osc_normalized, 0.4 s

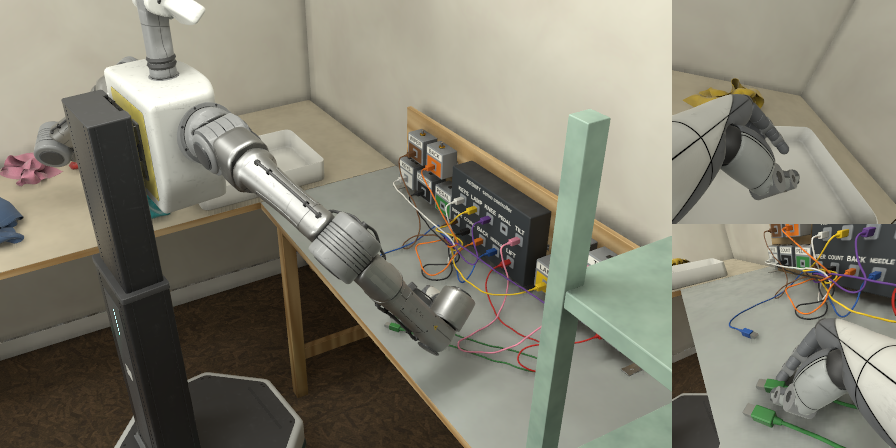R 387 -456 817, -34 55 -76, 85 53 0, 0, tips 16 38 134, 18 61 135, 7 47 76, -11 44 67. L 381 420 981, 83 -22 -51, -26 -97 0, 13, tips 15 -30 134, 16 -71 135, 7 -47 80, -11 -43 71. Base. Camera -466 -1555 1916, 45 73 -52, 84 -54 -4

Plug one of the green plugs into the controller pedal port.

[0.123, -0.061, 0.254, -0.007, -0.004, -0.216, 1.00, 0.000, 0.000, 0.000, 0.000, 0.000, 0.000, 0.000, 0.001, -0.023, 0.000, 0.007, -0.024, 0.000, 0.000, 0.000, 0.000, 0.000, 0.000, 0.75, 0.000, 0.000, 0.000, 0.000, 0.000, 0.000, 0.000, 0.000, 0.000, 0.000, 0.000, 0.000, 0.000, 0.000, 0.000]
